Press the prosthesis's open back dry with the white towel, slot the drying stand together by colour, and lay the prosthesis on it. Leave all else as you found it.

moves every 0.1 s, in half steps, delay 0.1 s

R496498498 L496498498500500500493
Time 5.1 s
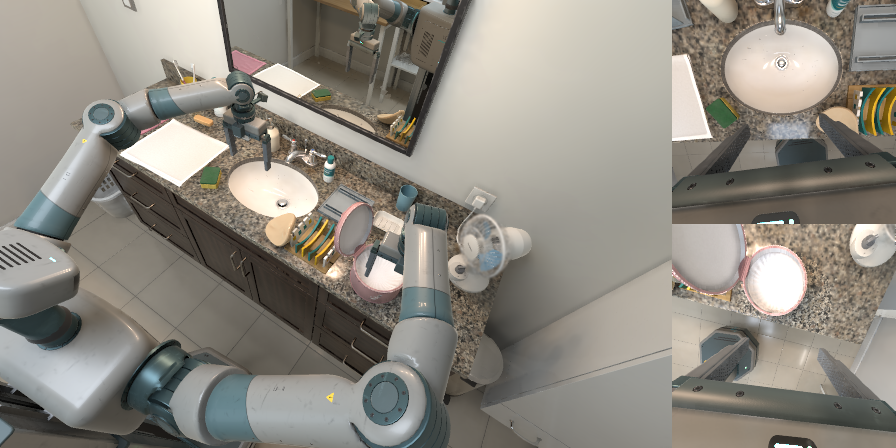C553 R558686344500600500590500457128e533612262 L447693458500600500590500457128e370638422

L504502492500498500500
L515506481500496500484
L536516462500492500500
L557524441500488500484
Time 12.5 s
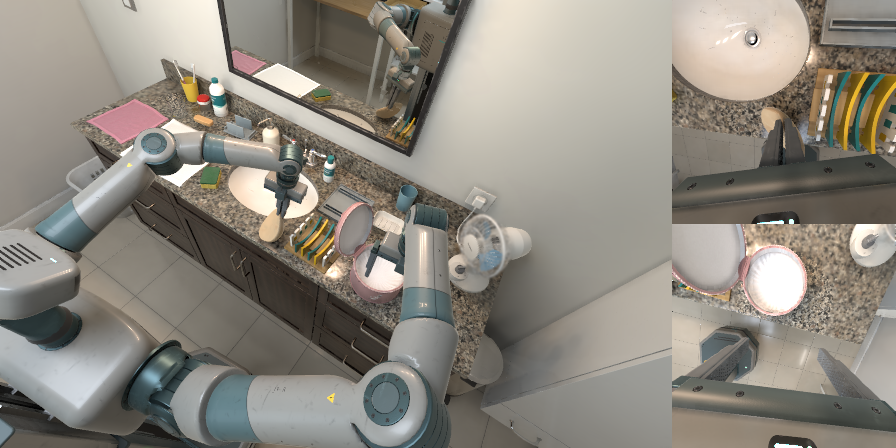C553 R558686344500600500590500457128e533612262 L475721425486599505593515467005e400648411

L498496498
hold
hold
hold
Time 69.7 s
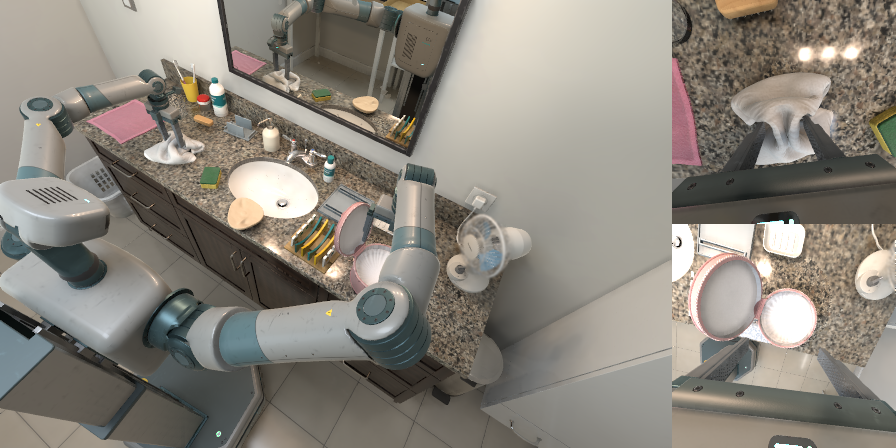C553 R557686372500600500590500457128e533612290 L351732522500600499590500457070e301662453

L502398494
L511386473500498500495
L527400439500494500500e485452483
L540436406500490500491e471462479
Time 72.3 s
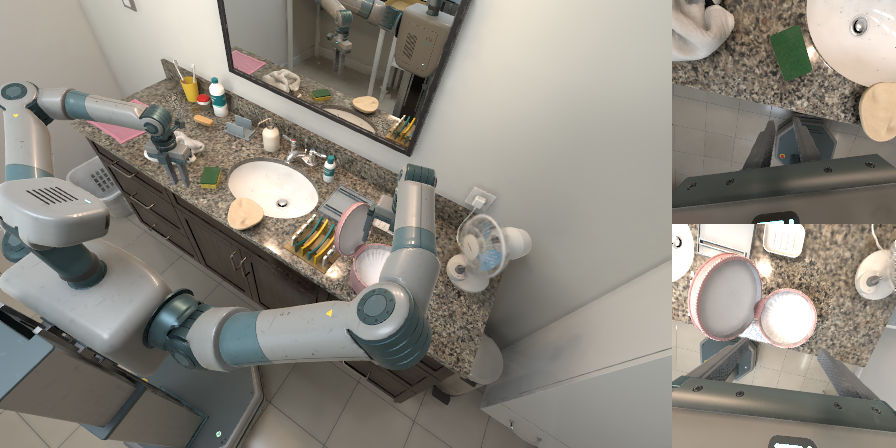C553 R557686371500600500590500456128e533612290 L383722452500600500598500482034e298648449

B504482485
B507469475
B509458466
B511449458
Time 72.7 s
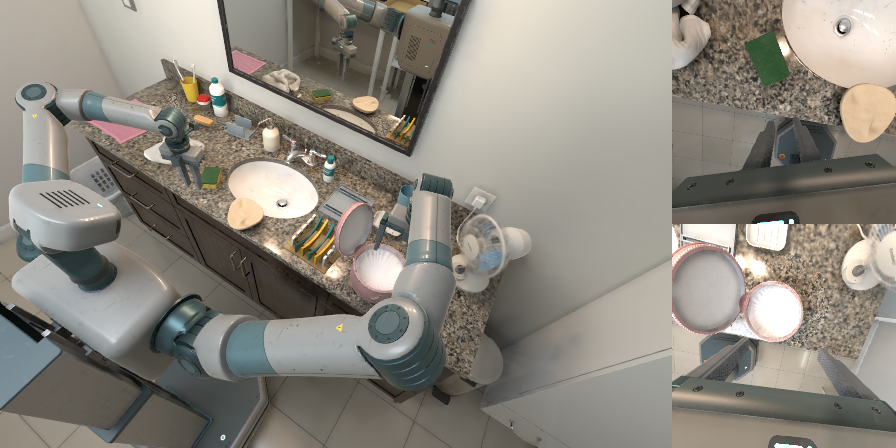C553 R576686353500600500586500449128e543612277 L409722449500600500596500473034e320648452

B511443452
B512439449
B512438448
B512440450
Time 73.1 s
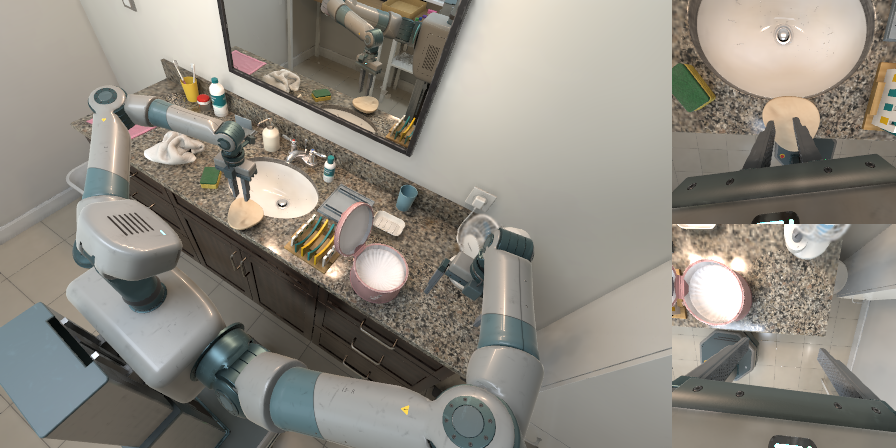C553 R603686321500600500578500438128e561612246 L450722438500600500592500461034e366648453

B511444453
B510450458
B509459465
B507470474
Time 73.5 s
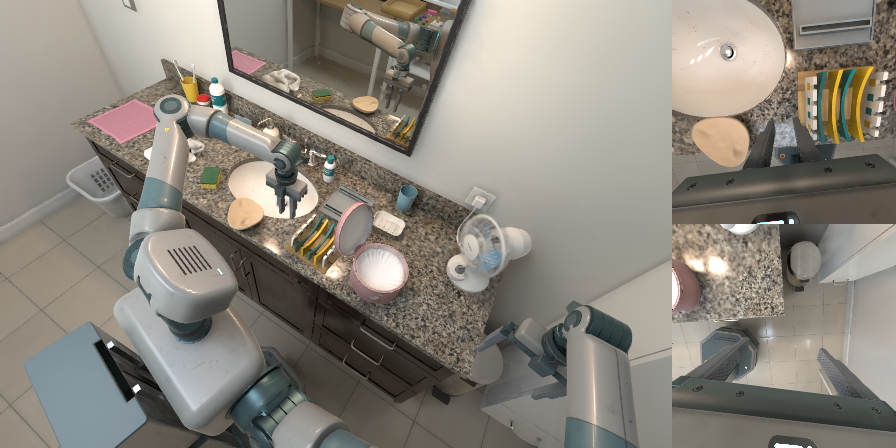C553 R625686286499600500570501428128e573612218 L488722422500600500586501449034e406648448

B504482484
hold
hold
hold
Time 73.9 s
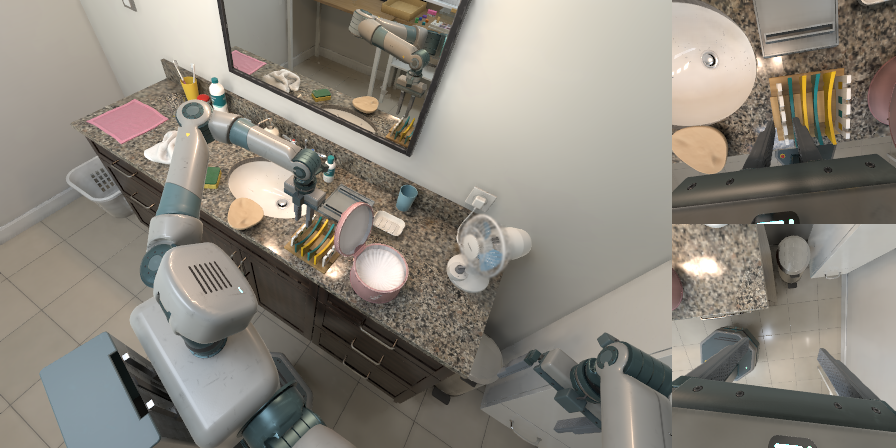C553 R627685280500600500568500427128e575612213 L494722419500600500585500447034e414649447

hold
hold
hold
hold
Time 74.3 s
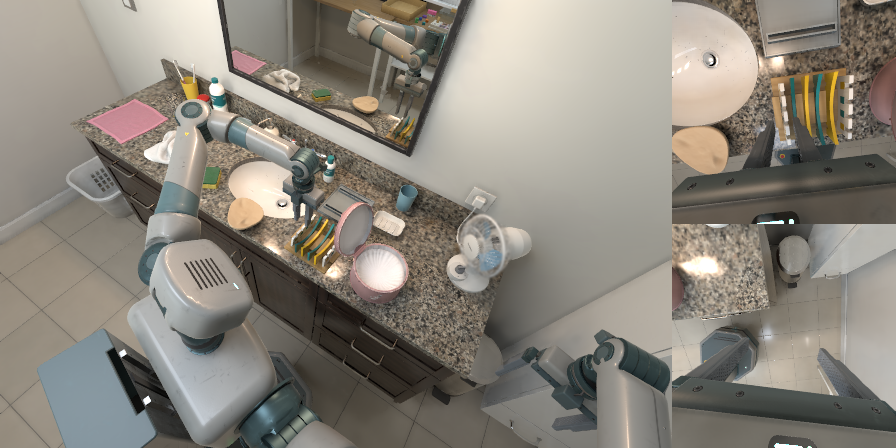C553 R628686279499600500568500426128e575612213 L495722419500600500585500447034e415648447

hold
hold
hold
hold
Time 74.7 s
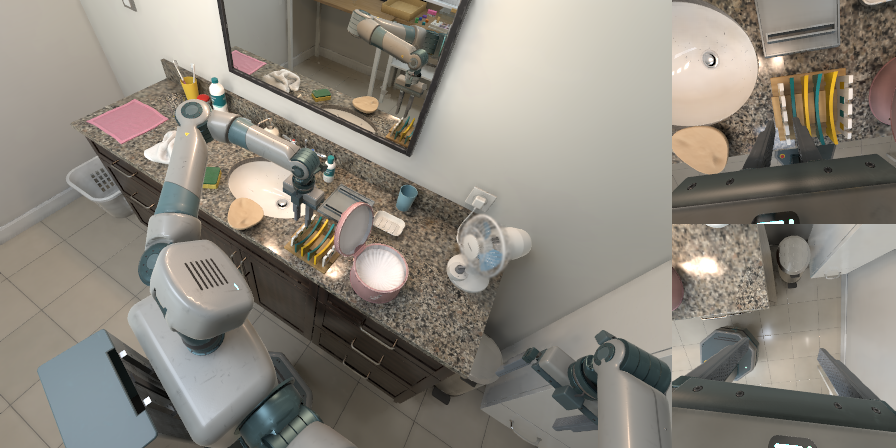C553 R628686280500600500568500427128e575612213 L495722419500600500585500447034e415648447

L500514504500502500497
L500530508
L500550510500504500500
L498562508
L498566504
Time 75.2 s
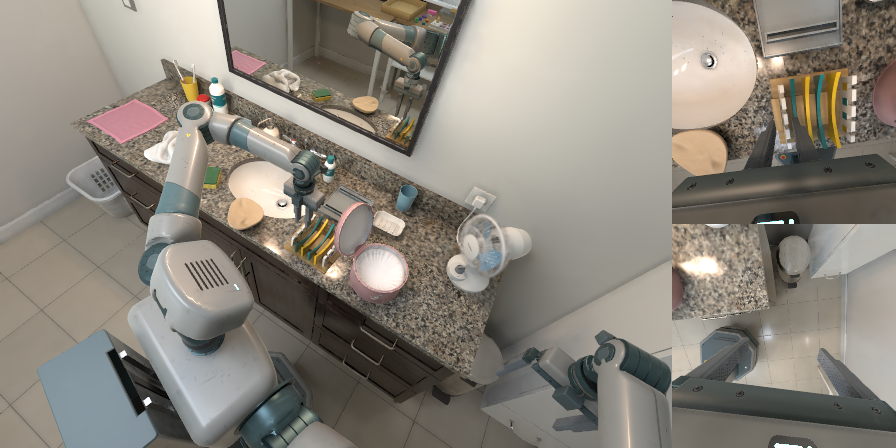C553 R628686280500600500568500427128e575612213 L495729420500600500584500446031e415652448

L498560502
L498540500
hold
hold
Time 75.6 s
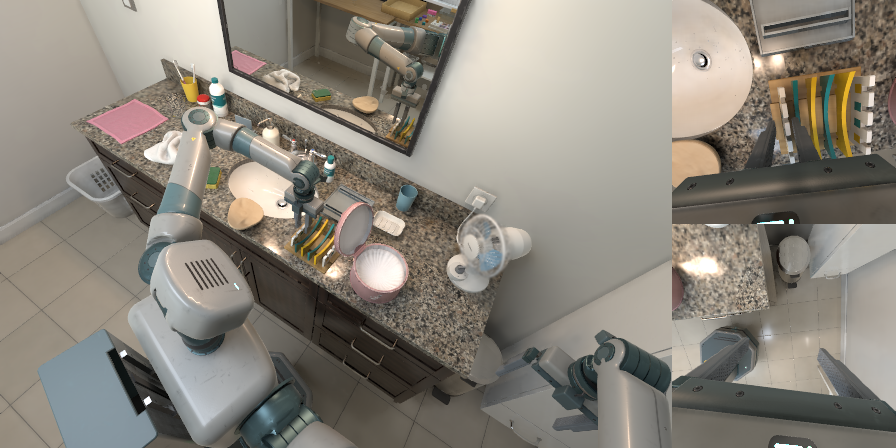C553 R628686280500600500568500427128e575612213 L495736420500600500584500445031e416656448

L498500498500500500470
hold
hold
hold
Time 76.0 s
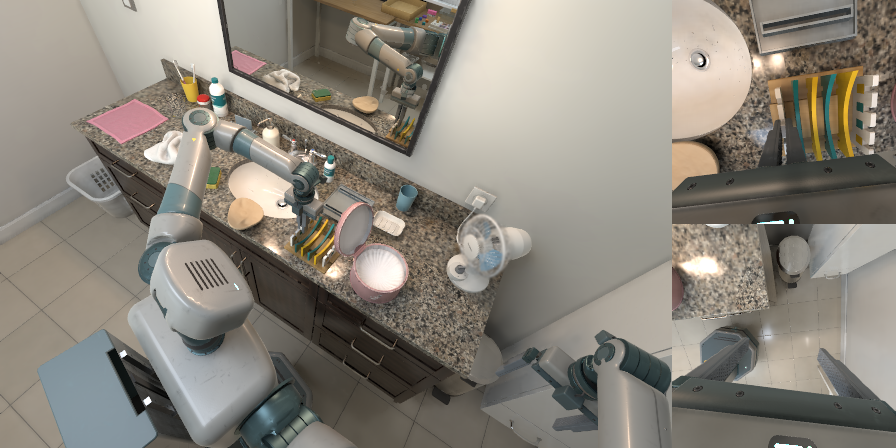C553 R628686280500600500568500427128e575612213 L495737420500600500584500445007e416656449

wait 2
L490498504
L482498509
L473498515
L463498522e462502498
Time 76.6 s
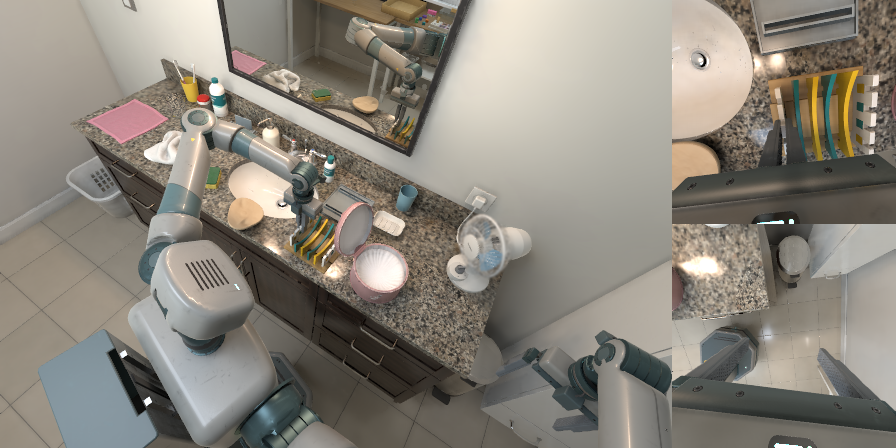C553 R628686279500600500568500426128e575612213 L494737421500600500584500445007e414657448

L453498528e452502496
L449498532
L446498535
L444498535
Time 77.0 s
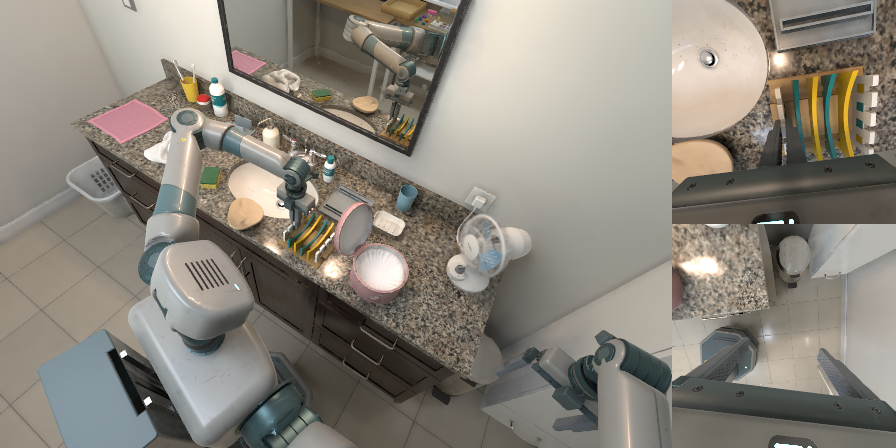C553 R628686280500600500568500427128e575612213 L487736426500600500584500445007e405658448

L442498535
L444498535
L447498532
L455498528
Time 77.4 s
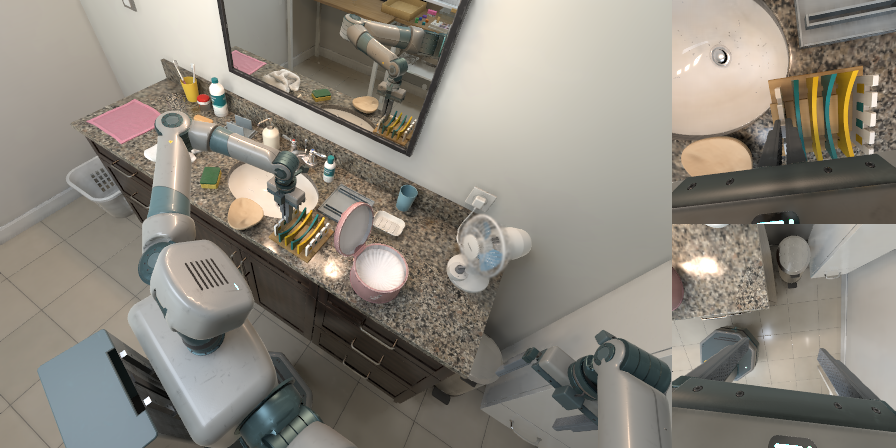C553 R628686280500600500568500427128e575612213 L477736432500600500584500445007e394661446

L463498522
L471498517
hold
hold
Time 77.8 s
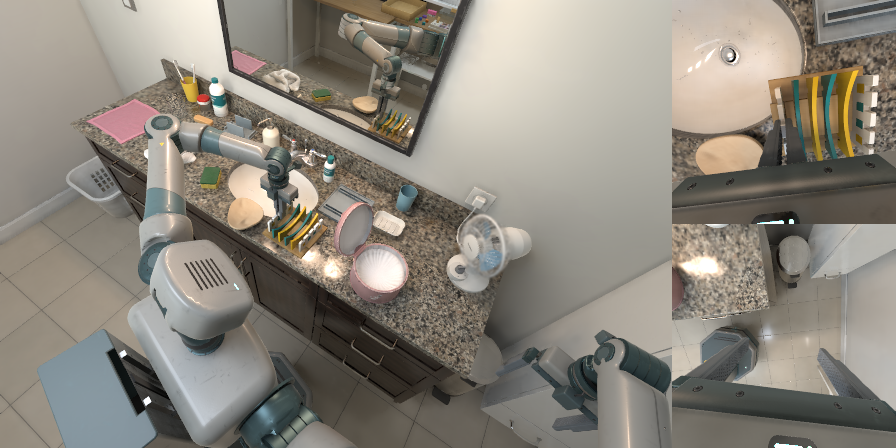C553 R628686280500600500568500426128e575612213 L473736435500600500584500445007e389662445

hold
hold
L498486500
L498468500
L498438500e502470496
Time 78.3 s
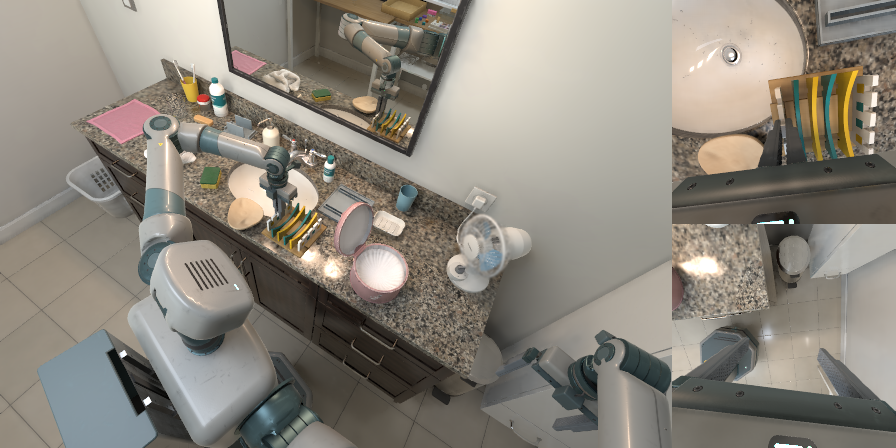C553 R628686280500600500568500427128e575612213 L473735435500600500584500445008e388662445

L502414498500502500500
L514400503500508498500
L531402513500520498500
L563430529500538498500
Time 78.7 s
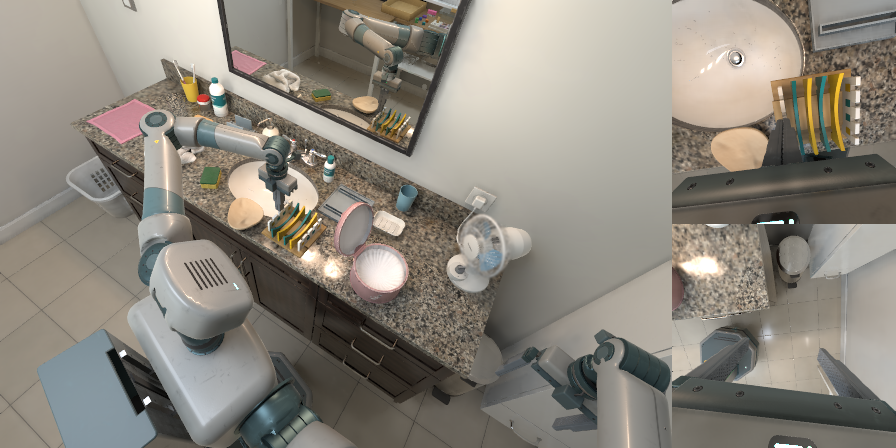C553 R628686280500600500568500427128e575612213 L474723436501600500582500443000e389656444

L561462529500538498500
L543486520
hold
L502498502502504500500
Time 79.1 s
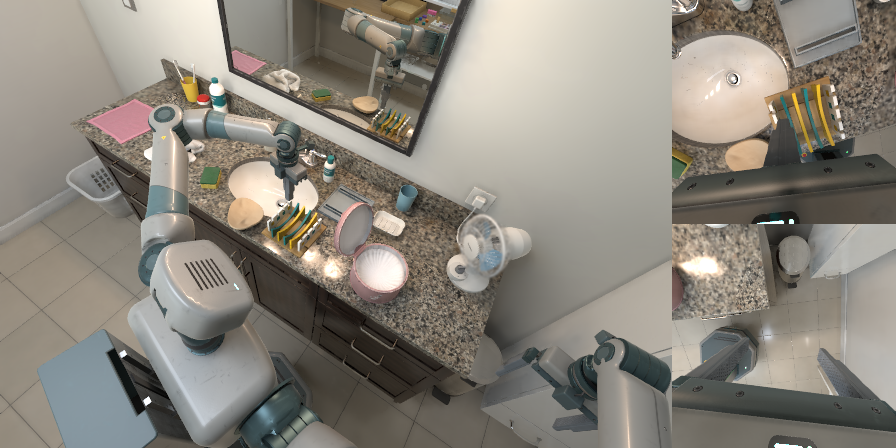C553 R628686280500600500568500427128e575612213 L483716440501600499571499430000e397653445

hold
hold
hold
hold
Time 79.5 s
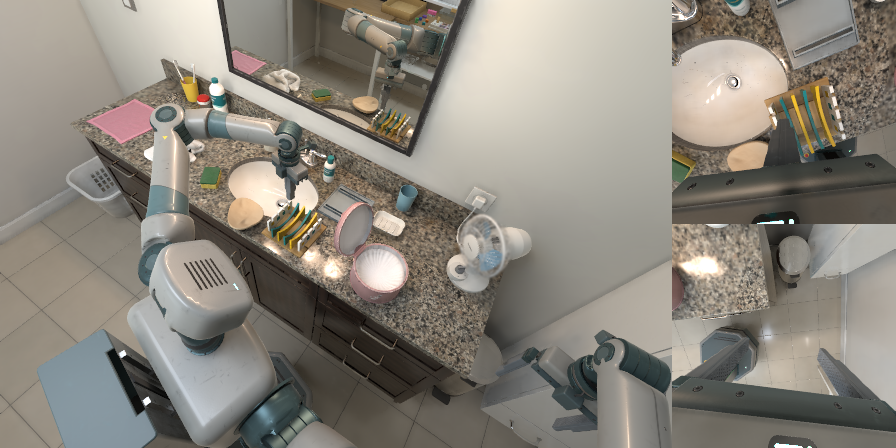C553 R628686280500600500568500426128e575612213 L483716440501600500570499429000e397653445

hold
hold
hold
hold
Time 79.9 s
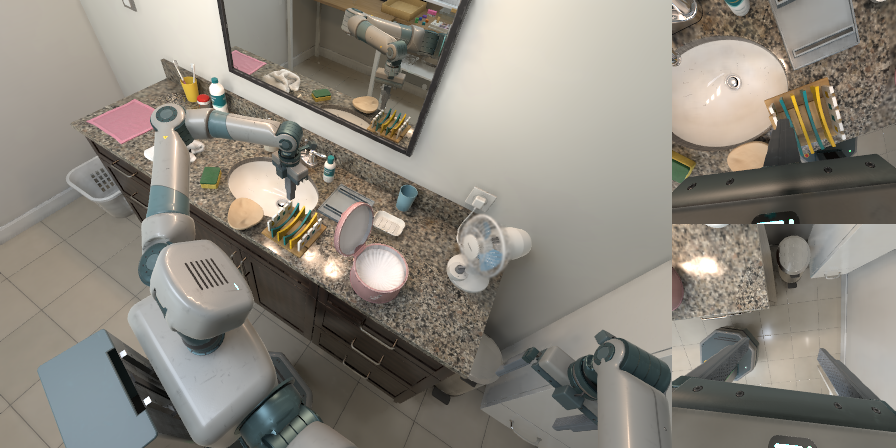C553 R628686280500600500568500426128e575612213 L483716440501600500570500429000e397653445

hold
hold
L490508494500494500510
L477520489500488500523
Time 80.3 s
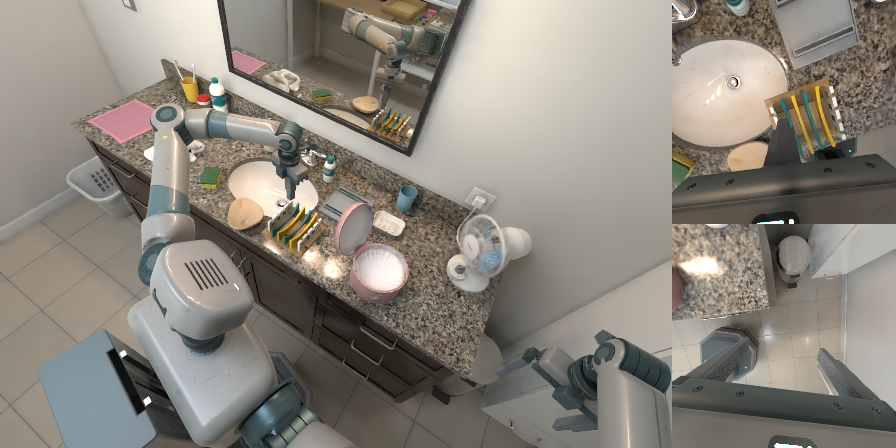C553 R628686280500600500568500427128e575612213 L483716440501600500571500429010e397653445

L463536480500478500500
L451548476500470502507
L453548476498470502500
L459540480498476502500
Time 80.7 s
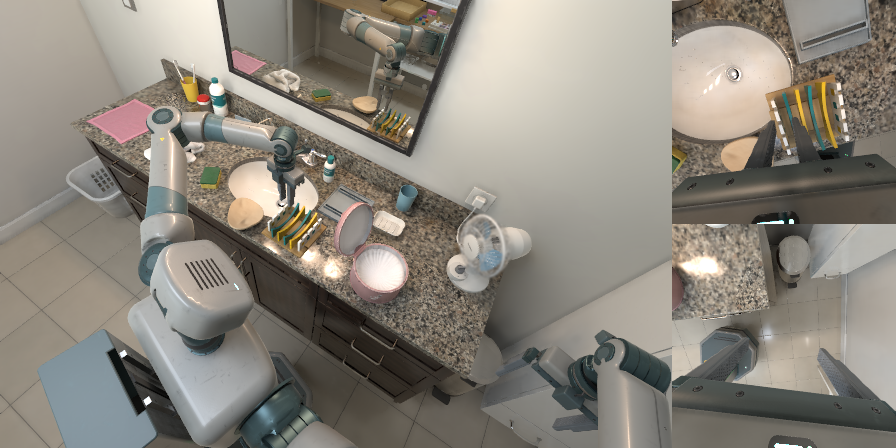C553 R628686280500600500568500427128e575612213 L477722437500600501579500438030e391657445

L475526487500484500500
L486512493500492500500
hold
hold
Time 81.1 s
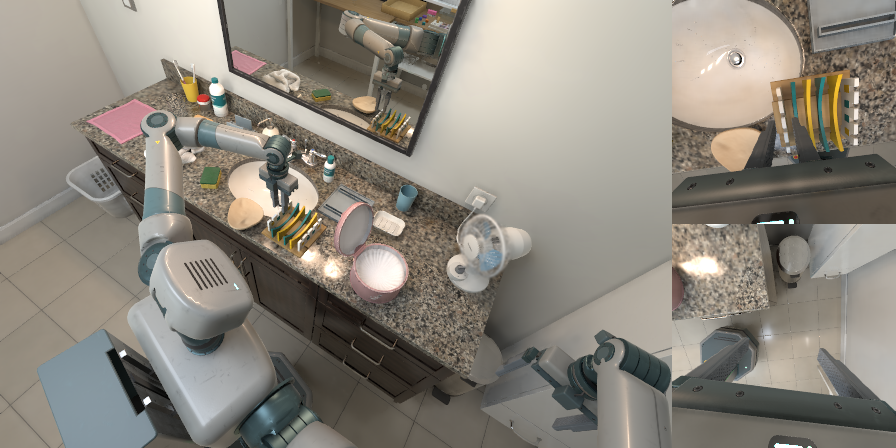C553 R628686280500600500568500426128e575612213 L473726435500600500584500446030e388659444

hold
hold
hold
hold
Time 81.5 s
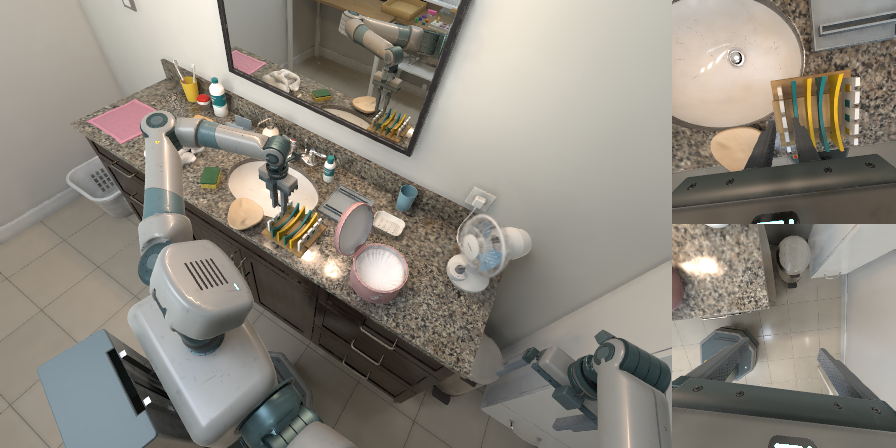C553 R628686280500600500568500427128e575612213 L473726435500600500584500446030e388659444

hold
hold
hold
hold
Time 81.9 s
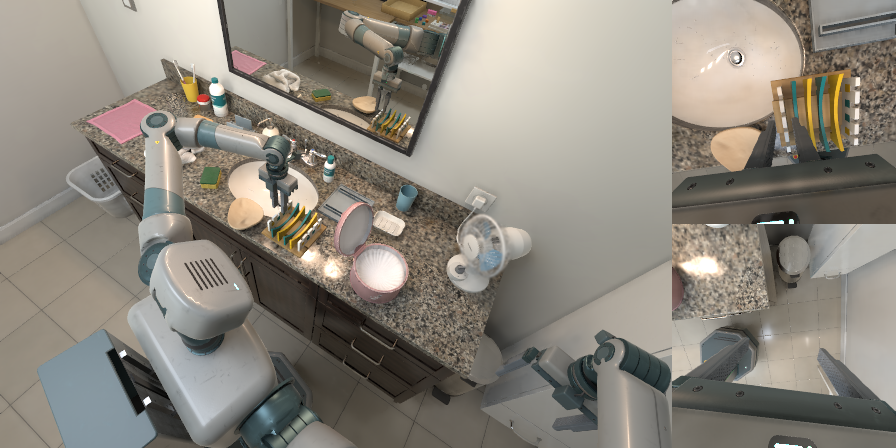C553 R628686280500600500568500427128e575612213 L473726435500600500584500446030e388659444

hold
hold
hold
hold
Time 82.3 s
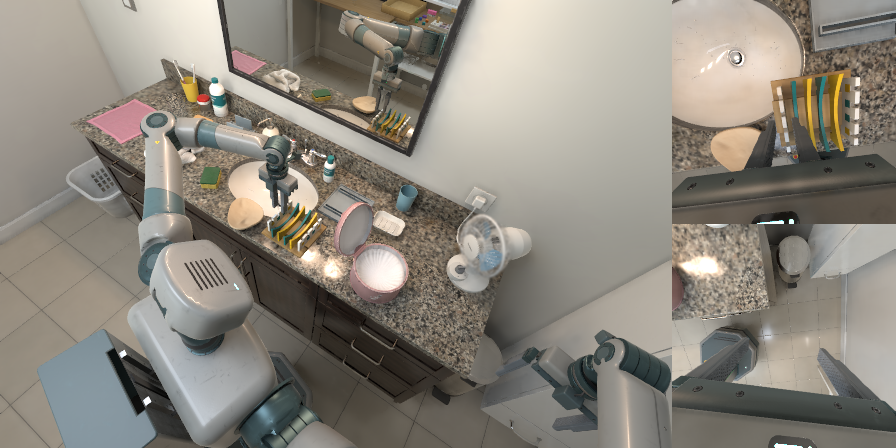C553 R628686280500600500568500427128e575612213 L473726435500600500584500445030e388659444

hold
hold
L498512498
L498526498
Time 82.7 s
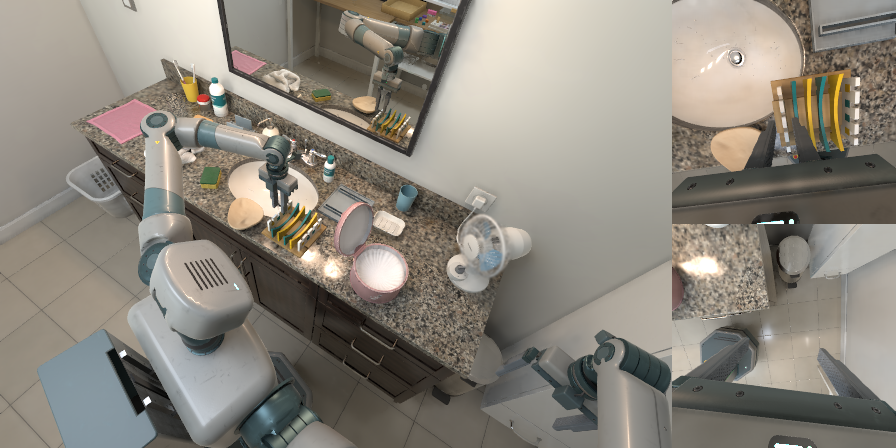C553 R628686280500600500568500427128e575612213 L473727435500600500584500445030e388659444

L498540498
L500542498
L500530498
L498516498
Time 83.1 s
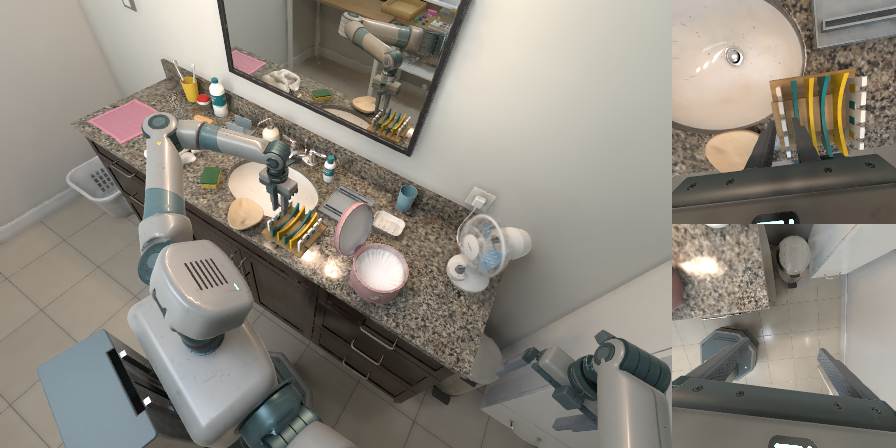C553 R628686280500600500568500427128e575612213 L473733435500600500584500445030e389662445

hold
L498500498500498500470
hold
hold
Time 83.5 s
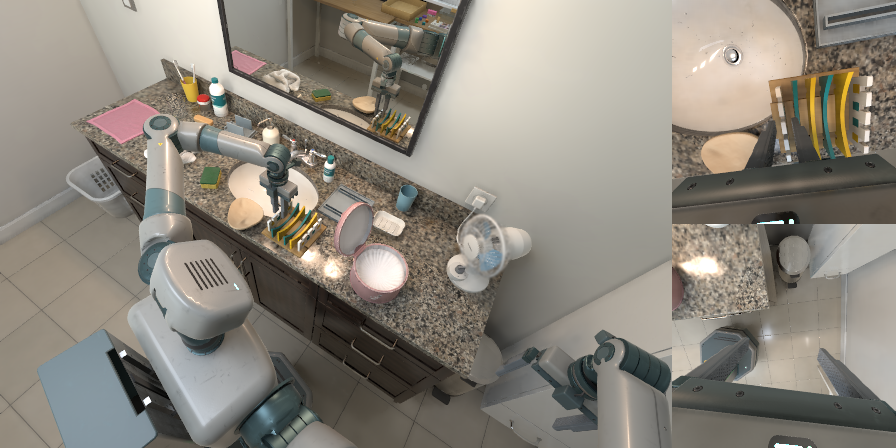C553 R628686280500600500568500427128e575612213 L473734435500600500584500446007e389662445

hold
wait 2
L498486500
L498468500e500482498
L500438500
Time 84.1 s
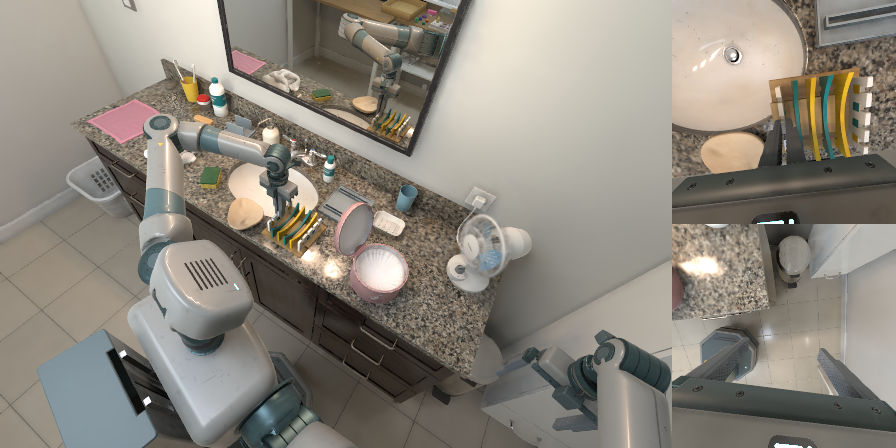C553 R628686280500600500568500426128e575612213 L473733435500600500584500446007e389661445

L502412500500502500500
L512398505500510500500
L529400513500520498500
L561428529502540498500
